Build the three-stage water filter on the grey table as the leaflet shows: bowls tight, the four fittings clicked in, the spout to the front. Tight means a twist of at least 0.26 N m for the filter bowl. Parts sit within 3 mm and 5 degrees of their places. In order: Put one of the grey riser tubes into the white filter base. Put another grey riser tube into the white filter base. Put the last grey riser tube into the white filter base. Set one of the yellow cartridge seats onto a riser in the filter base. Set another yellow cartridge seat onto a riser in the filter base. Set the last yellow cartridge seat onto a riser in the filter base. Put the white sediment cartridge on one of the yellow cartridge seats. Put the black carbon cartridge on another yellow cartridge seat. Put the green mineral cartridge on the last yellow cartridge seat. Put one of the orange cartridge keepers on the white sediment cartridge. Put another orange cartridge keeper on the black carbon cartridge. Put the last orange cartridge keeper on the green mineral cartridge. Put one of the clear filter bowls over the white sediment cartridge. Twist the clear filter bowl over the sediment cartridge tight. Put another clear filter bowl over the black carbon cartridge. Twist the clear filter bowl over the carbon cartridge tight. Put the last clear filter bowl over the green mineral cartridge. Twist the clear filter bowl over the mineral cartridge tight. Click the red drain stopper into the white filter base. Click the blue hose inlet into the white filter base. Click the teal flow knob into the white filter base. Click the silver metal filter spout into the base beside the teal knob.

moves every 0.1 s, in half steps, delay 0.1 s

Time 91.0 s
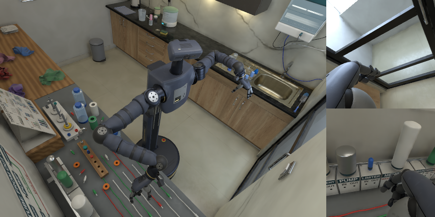C548 R491745324509589456402500480045t515505624i515588626m506544574r490540566l479539560e440690381 L664715502500600500411500546096t515512623i521394624m504394625r487393622l472396602e623691588

B456500500
B451500500
B446500500
B442500500
B439500500
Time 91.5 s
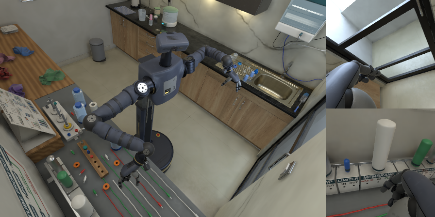C548 R475745342509589456402500480045t515505624i515588626m506544574r490540566l479539560e421690402 L647715520500600500411500546096t515512623i521394624m504394625r487393622l472396602e604691609

B436500500
B433500500
B430500500
L498498502 B429500500
B428500500
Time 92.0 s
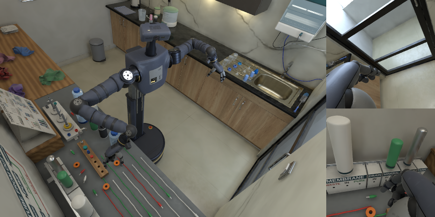C548 R447745372509589456402500480045t515505624i515588626m506544574r490540566l479539560e396690429 L619715550500600500411500546096t515512623i521394624m504394625r487393622l472396602e579691636

B428500500
B429500500
B430500500
B431500500
B434500500
